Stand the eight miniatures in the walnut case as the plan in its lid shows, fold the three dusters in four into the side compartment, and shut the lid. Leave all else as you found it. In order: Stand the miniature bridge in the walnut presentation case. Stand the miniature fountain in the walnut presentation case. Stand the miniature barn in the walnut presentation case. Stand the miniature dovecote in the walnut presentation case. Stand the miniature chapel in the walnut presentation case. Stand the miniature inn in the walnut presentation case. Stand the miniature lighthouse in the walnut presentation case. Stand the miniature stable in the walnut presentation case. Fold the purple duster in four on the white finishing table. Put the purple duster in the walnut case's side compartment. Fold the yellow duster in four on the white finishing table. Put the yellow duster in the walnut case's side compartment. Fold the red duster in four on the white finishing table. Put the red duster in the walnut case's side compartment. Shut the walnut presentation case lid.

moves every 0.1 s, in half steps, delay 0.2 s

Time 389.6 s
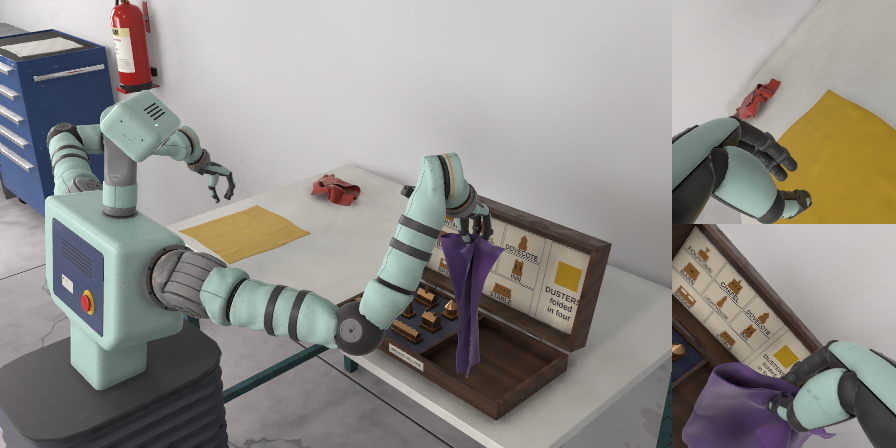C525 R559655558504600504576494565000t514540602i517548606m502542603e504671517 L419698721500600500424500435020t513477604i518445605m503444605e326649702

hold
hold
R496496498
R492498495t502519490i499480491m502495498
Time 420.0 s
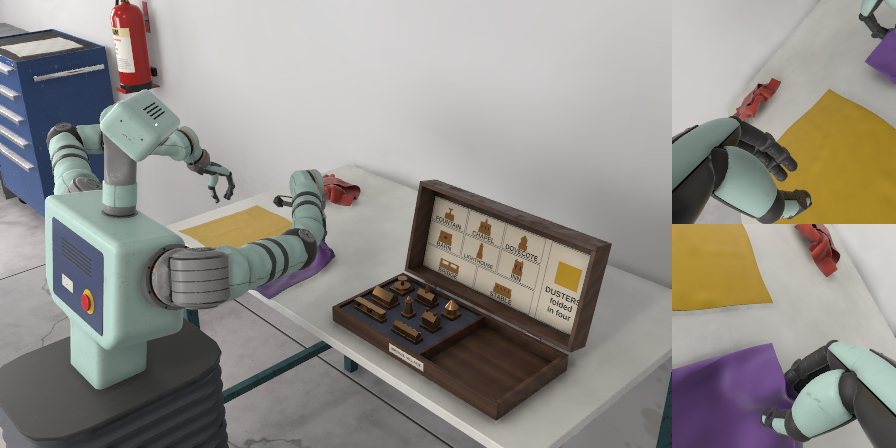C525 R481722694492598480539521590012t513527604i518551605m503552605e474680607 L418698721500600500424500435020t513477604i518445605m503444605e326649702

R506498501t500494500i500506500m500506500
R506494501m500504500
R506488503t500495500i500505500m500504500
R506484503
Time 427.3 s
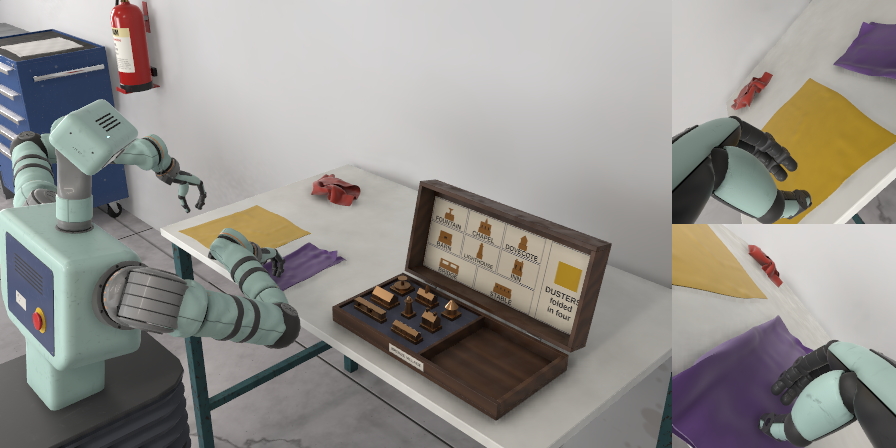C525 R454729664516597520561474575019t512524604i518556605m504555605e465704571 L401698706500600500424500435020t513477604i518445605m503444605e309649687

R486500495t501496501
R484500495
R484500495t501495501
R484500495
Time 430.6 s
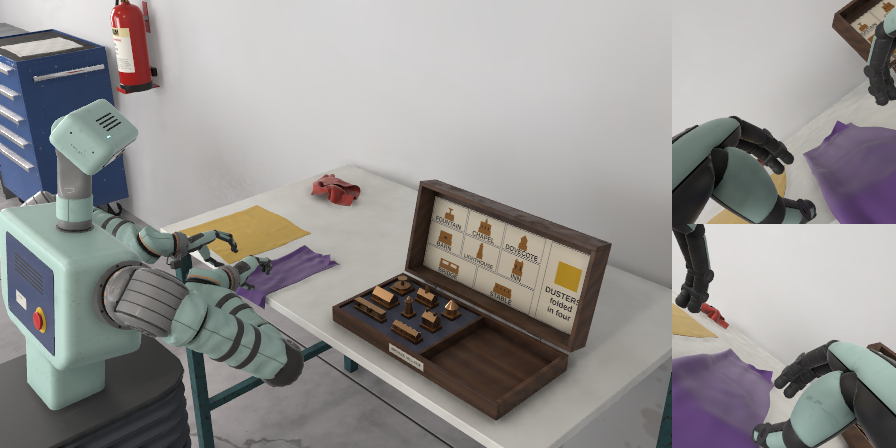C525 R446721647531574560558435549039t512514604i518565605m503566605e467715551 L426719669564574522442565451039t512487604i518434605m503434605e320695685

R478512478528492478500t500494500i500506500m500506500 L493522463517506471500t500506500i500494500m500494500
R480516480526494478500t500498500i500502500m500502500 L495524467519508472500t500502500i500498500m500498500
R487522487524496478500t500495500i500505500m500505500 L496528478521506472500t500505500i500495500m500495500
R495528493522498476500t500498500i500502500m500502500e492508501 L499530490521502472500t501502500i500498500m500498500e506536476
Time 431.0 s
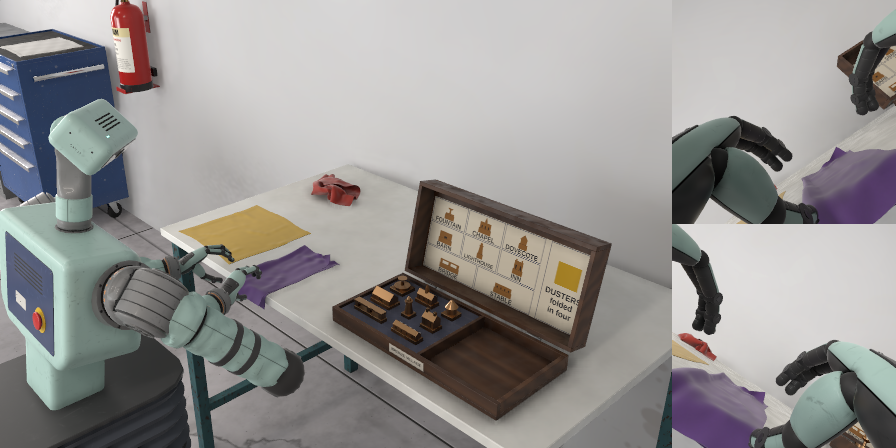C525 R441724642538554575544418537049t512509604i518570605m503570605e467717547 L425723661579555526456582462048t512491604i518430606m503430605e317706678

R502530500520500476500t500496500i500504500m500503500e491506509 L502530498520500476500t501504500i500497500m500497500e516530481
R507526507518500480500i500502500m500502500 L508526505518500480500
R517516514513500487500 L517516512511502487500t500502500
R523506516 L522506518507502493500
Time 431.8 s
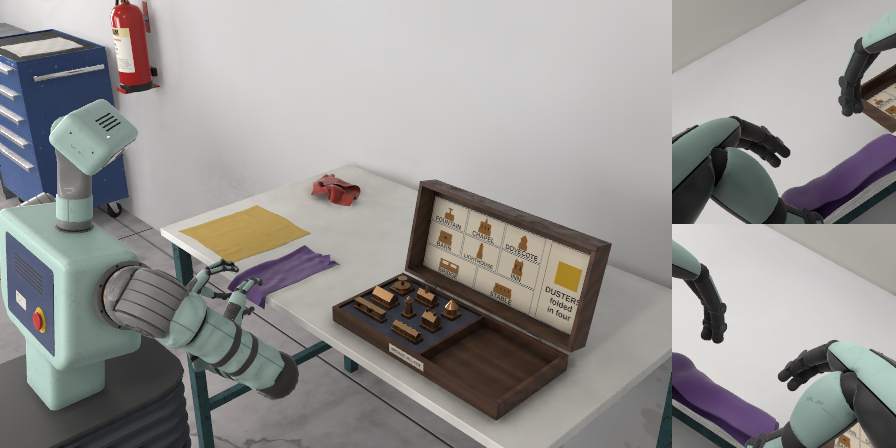C525 R446731646546527584523404518058t512504604i518574605m503574605e465718550 L430732664591528532478596481057t513496604i518426606m503426605e323714673

L504496502
hold
R500498498
hold
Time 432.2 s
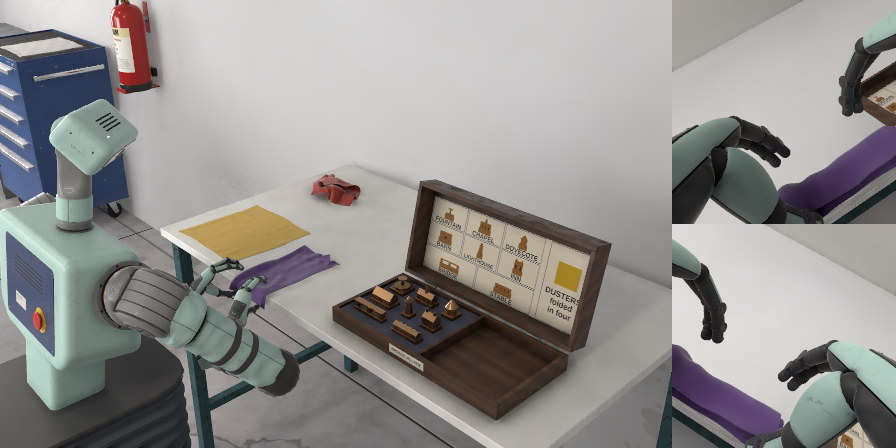C525 R447731647546528584523405519058t512504604i518574605m503574605e465718550 L432732666590528532477595481057t513496604i518426606m503426605e324714674

hold
hold
L498498498
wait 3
R500504500 L500504500
R502512500 L502512500
R506510505 L506510503
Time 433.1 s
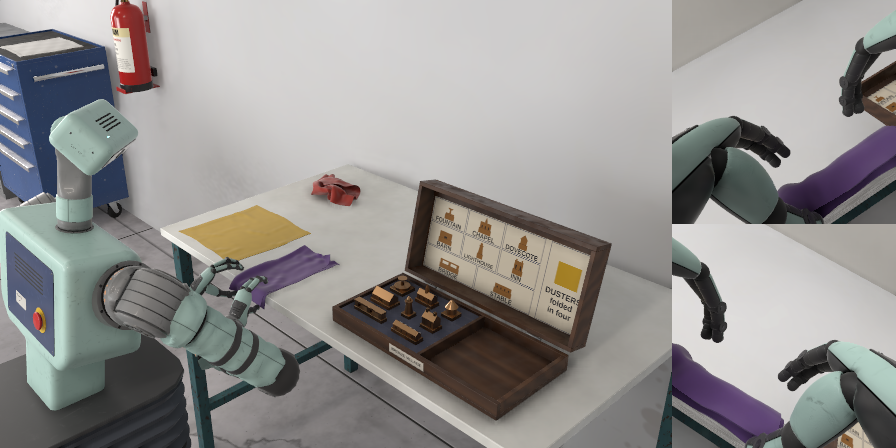C525 R447732648546528584523405519058t512504604i518574605m503574605e465718550 L432732666590528532477595481057t513496605i518426606m503426605e324714674

R509506507e503492512 L509504507
R511500509e507490513 L511500509
R511496509e505494507 L511496509
R506490503 L506490505
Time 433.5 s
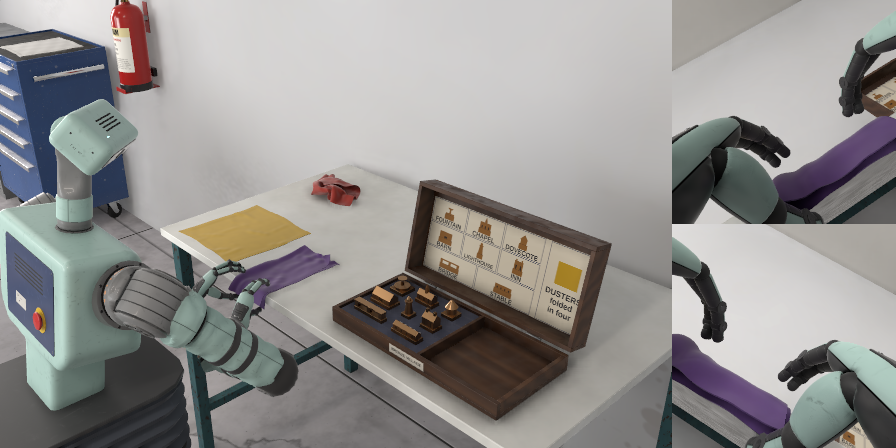C525 R449734649546528584523405519058t512504604i518574605m503574605e465717552 L433734667590528532477595481057t513496605i518426606m503426605e326715673

R500484498t500501500 L500484498t500499500
R496484496500500498500i500499500m500499500 L497484494
R495486493 L495486493
R496490496
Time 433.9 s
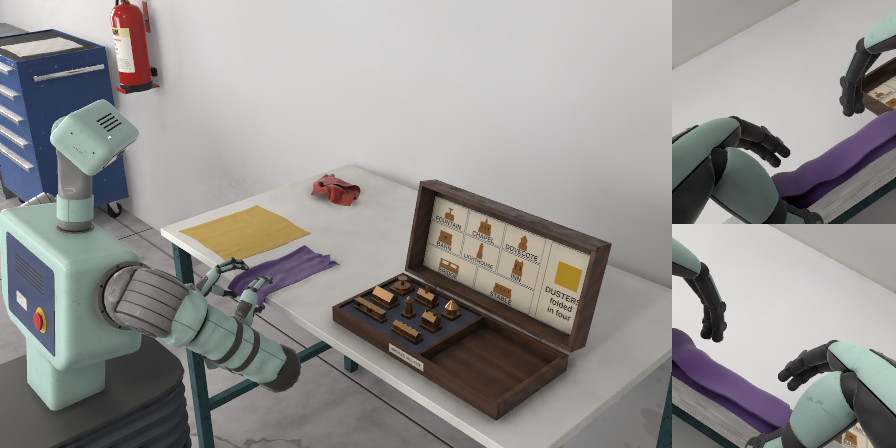C525 R450733650546528584523405519058t512504604i518574605m503574605e466717552 L434733668590528532477595480057t513496604i518426606m503426605e326714674

hold
L500496498
hold
hold
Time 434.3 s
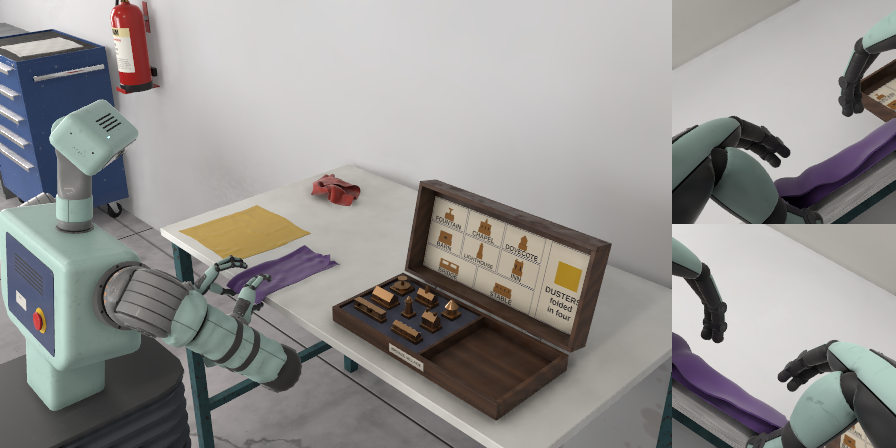C525 R450731650546528584523404519056t512505604i518573605m503574605e466716552 L434732668590528532477595481056t513495604i518426606m503426605e325714674

hold
Rt500505500i500496500m500495500 L498496498t500495500i500504500m500505500
R498496496t500508500i500493500m500492500 L496496496t500492500i500507500m500508500
R496496496t500505500i500495500m500495500 Lt500499500i499500500m500501500
R496496496t500506500i500494500m500494500 L496496496t500494500i500503500m500502500
R496498496t500509500i500495500m500495500 L496496496t500499500i500502500m500502500
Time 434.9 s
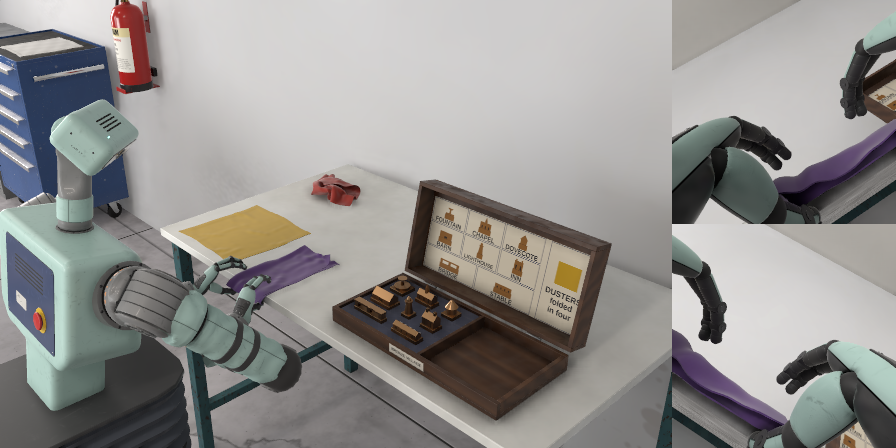C525 R449731649546527584523404519045t512510605i518568605m503568605e466716552 L434731667590528532477595481046t513490605i518431606m503431605e325714674

R497498494t500511500i500493500m500493500 L496498496t500493500i500509500m500509500
R495496493t500511500i500489500m500489500 L497498494t500489500i500512500m500512500
R495496493t500501500i500497500m500499500 L497496494t500489500i500512500m500512500
R495498493t501507498i500493498m500496499 L495496493t500489500i500513500m500512500
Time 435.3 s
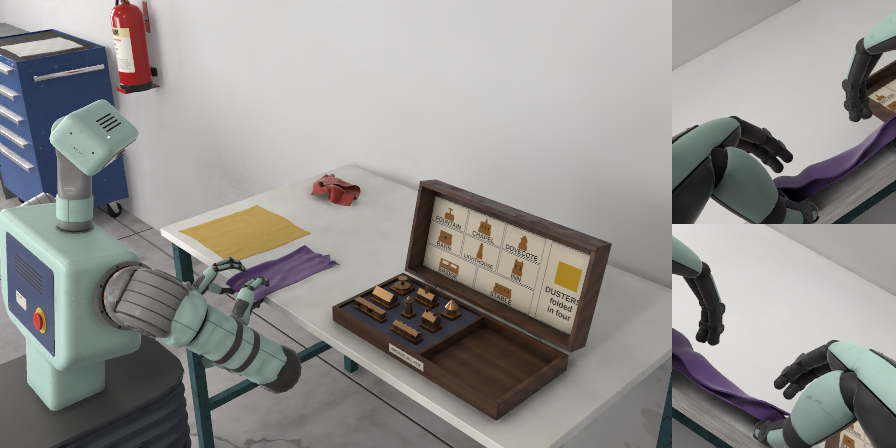C525 R449731649546528584523404519027t512520605i518560606m503560605e466717551 L433731667590528532477595481034t513485605i518437606m503438605e324714674

R495498493t500503500i500496500m500496500 L494498495t500496500i500507500m500506500
Rm500495500 L494498495t500496500i500507500m500506500
R496496496t500502501i500497501m500496501 Lt500496500i500507500m500506500
Rt500503500i500495500m500495500 L498496496t500495500i500507500
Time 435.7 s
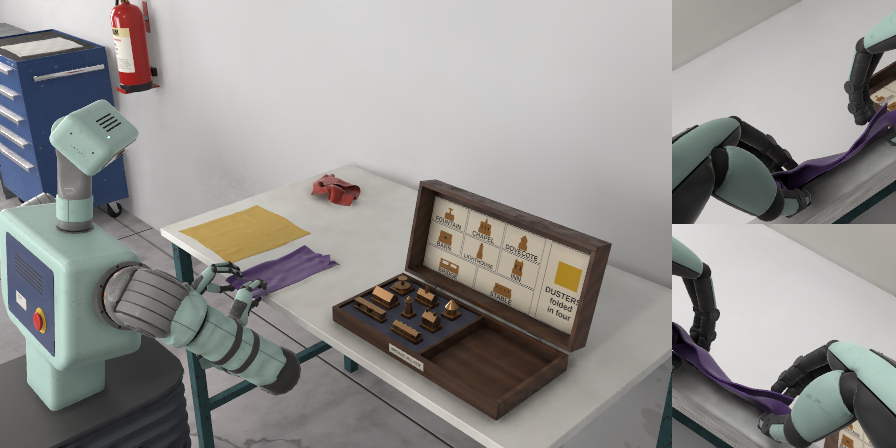C525 R448731648546528584523404519018t513524604i518554605m503555605e465717551 L432731666590528532477595481015t513476605i518449606m503448606e323714674

Rt500505500i500494500m500495500 Lt500495499i500508499m500506499e506498503
Rt500505500i500494500m500494500 Lt500494500i500507499m500506500
Rt500505500i500494500m500495500 Li500507499m500506500
Rt500505500i500494500m500495500 Lt500495500m500505500
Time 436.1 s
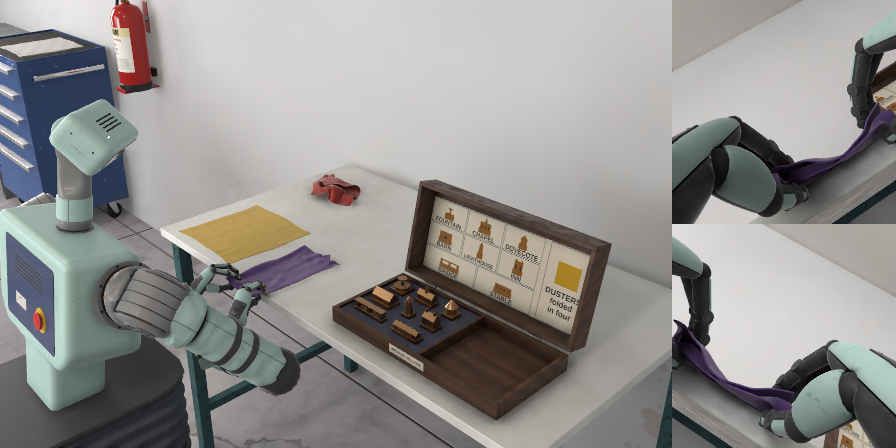C525 R447731648546527584523404519008t513529605i518549606m503549605e465717551 L432731666590528532477595481002t513471604i518457606m503455605e324714674

Rt500505500i500493499m500494500 Lt500493499m500506499
Rt500505500i500493498m500494500 Lt500493498i499505498m501504498
Rt500506500m500494500 Lt501484495i498510496m501507497
Rt500506498m500497498 Lt502477491i497515493m501509495
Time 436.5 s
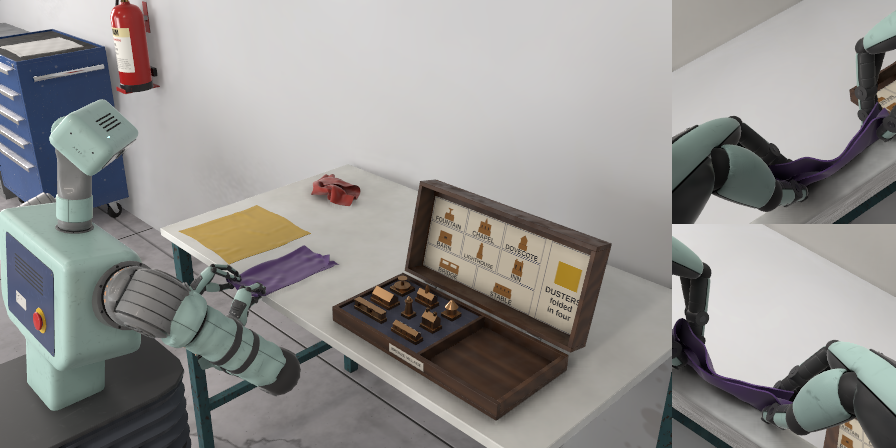C525 R447731648546527584523404519000t513531605i518544606m503544606e465717551 L432731666590528532477595481000t513470606i518458605m503458607e324714674

Rt501516494i498490496m501494496 Lt502475489i498516492m501510494
Rt502523490i498485493m501491495
Rt503526489i498483492
Lt502476490m502509495
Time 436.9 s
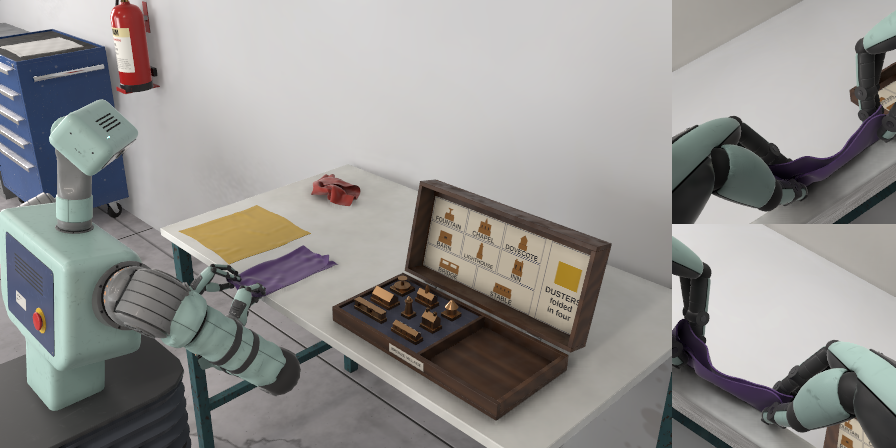C525 R447731648546527584523404519000t512532605i517543606m504543606e465717551 L432731666590528532477595481000t513469605i518458605m502459606e324714674

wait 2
R502494500500500502500 L500494500
R502490500498500504500 L502490500498500502500
R502482500495500506500 L504482502495498506500
R504474502493498507500 L506474503493498507500
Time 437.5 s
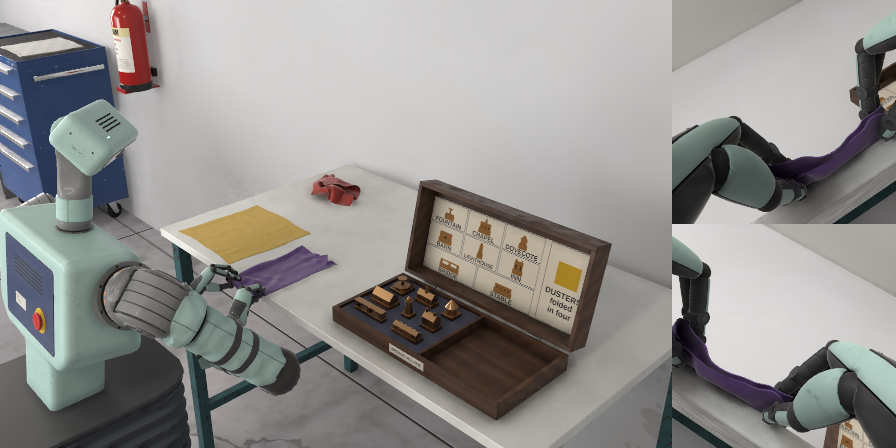C525 R448731648546528584523405519000t512532605i517543606m504542606e466717551 L432731666590528532477595480000t513469605i518458605m501459606e324713674

R506470505489498511500 L508468505491500509500
R509466507487500513500e520476504 L509464507489500513500
R513462509486500517500e522472506 L513460509486500517500
R519458512484500519500e522472506 L517458512484500519500
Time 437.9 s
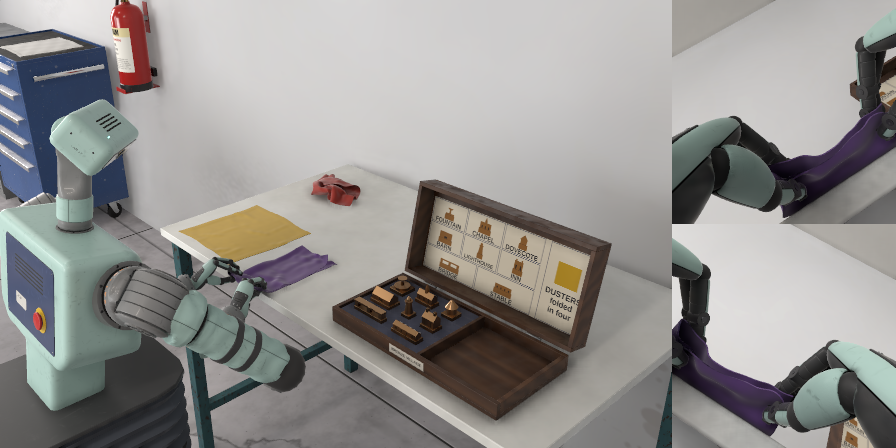C525 R449726649543537582530408526000t512532605i517543606m504542606e469713551 L433726667588536531471592474000t513469605i518458605m502459606e323710677

R521454516482500522500e523470508 L521454516482500520500
R522448518480500524500e521468512 L522450518480500524500
R525444516478500524500e521464512 L525444516478500526500
R525440516478500524500e521458516 L525440516478500526500e535432537
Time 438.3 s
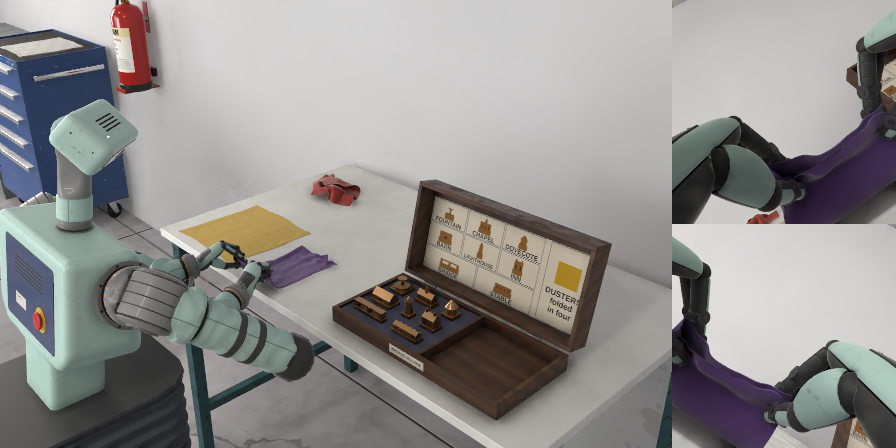C525 R453718652536554576544418537000t512532605i517542606m504542606e474707552 L437718671581553525458583463000t513469605i518458605m502460606e326701683

R527436516480500524500e520456520 L525438516478500526500e537424537
R527434516480500526500e520452524 L525434516480500526500e539420534
R527432514478500526500e518448526 L527432516480500526500e540418528
R527430514478500524500e516444526 L527430516478500526500
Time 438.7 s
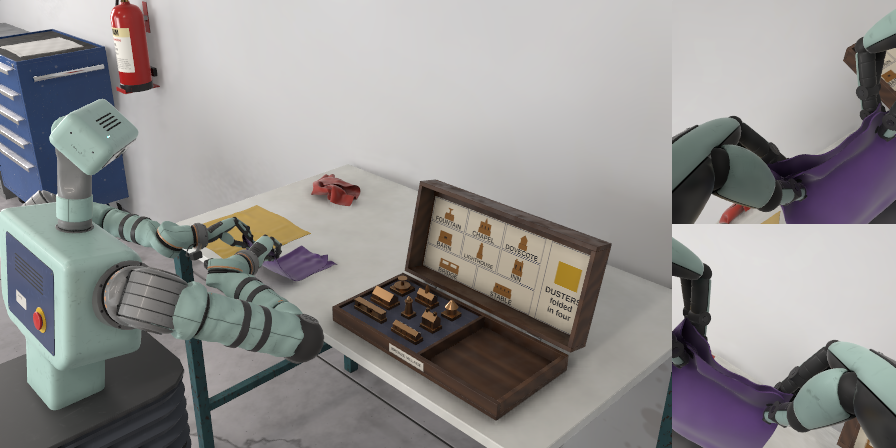C525 R458706656524571566557435549000t512532605i517542605m504542606e479697556 L443706674569571515443566451000t512470605i518458605m502460606e333686691

R527430514480500522500e514440527 L525430512478500524500
R525432512480500522500e512440525 L525430510480500524500
R526430506480500522500e510440523 L525430508480500524500
R524430500482500522500e509440517 L524430502482500520500
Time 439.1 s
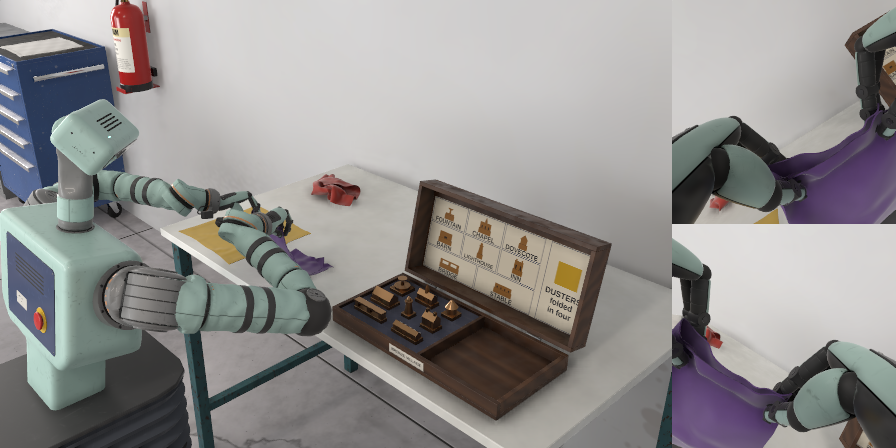C525 R464692660510584554568455558000t512533605i517542605m504542606e482685562 L448692678555583503433546442000t512470605i518458605m502460606e342668694

R523430494484500519500 L523430492484500519500
R521430486486500517500 L522430484484500517500
R520432480489500515500 L520432480487500515500
R520432476489500513500 L520432476489502515500
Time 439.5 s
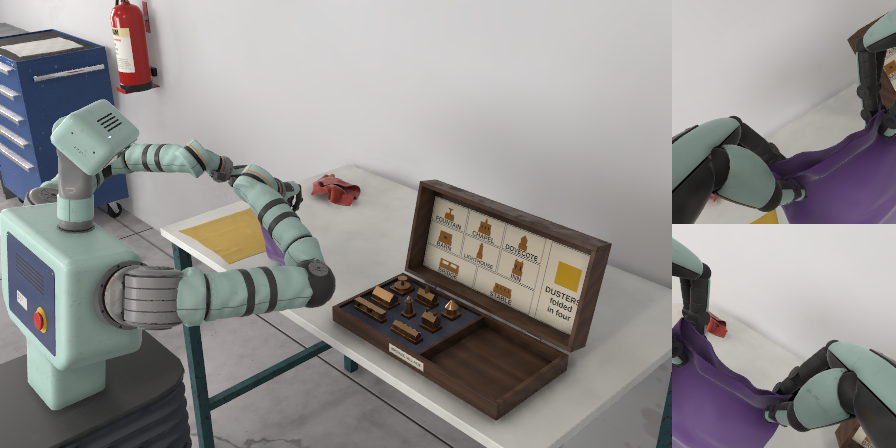C525 R469677660496591542573474563000t512533605i517542605m503542606e484672564 L453677678542590491427527437000t512470605i518458605m502460606e350656694

R521436472489500511500 L521436472491500513500
R523440466491500511500 L521440466491500511500
R524444460493502509500 L524444460491500507500
R524452452493502505500 L524452452495500506500
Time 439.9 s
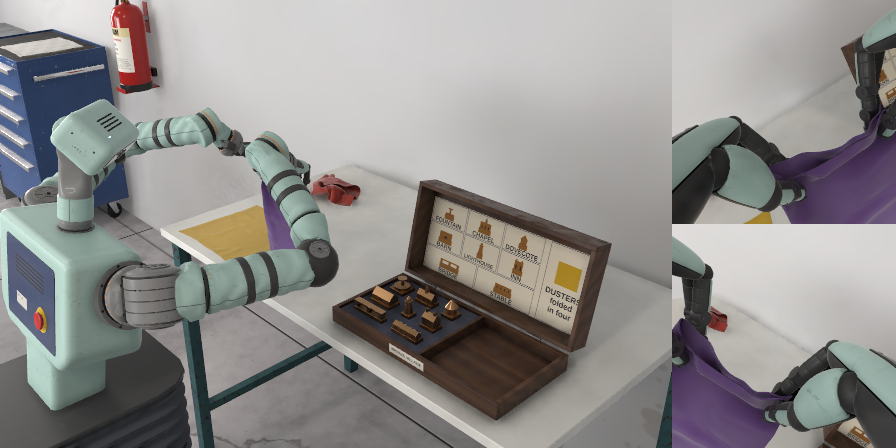C525 R473664654487593534575486565000t512533605i517542605m503542606e486661562 L458664672532593483425514435000t512470605i518458605m502460606e360646690

R525458446496500504500 L523458446498500504500
R523464442498500504500 L523464442498500502500
R523468440498500502500 L525468442498500502500
R523468442498500502500 L523468440
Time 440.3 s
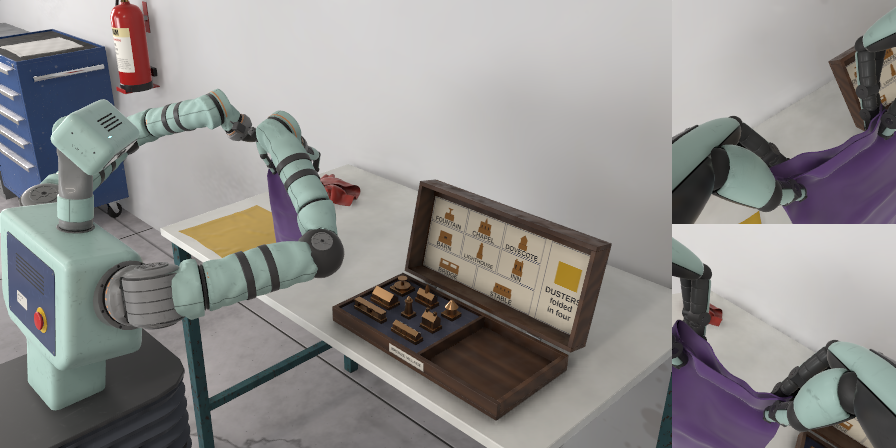C525 R479654644483593531576492565000t512533605i517542605m503542606e489655553 L463654662528594479424508435000t512470605i518458605m502460606e370638685

R525470442498500502500 L523470440
R523472440e508494457 L523472440498500500500
R524476438e506496454 L523476440
R524482438498500502500e504496450 L524482438500500500500
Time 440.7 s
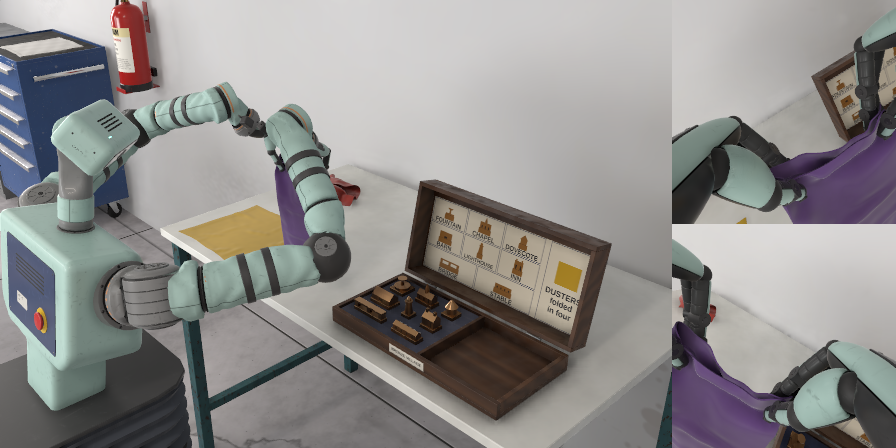C525 R485648631482594530576494565000t512533605i517542605m503542606e491652542 L469648649527594478424507435000t512470605i518458605m502460606e379632677

R524486438e504502450 L524486438
R523490440 L521490440500500500500
R521494446 L519494445
R516494451 L516494451
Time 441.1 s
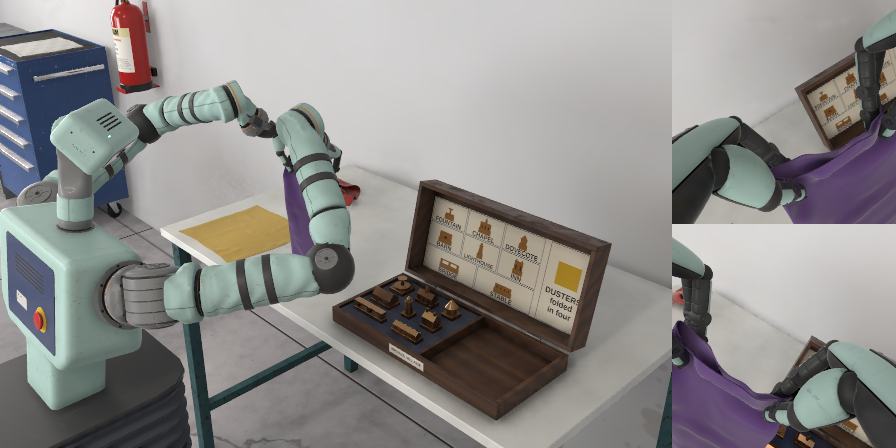C525 R490645617481593530576495565000t512533605i517542605m503542606e492652530 L475645635526594478424506435000t512470605i518458605m502460606e387628669

R514494457 L514494455
R514494461 L512494459
R511496465 L511496465
R511496469 L511496471
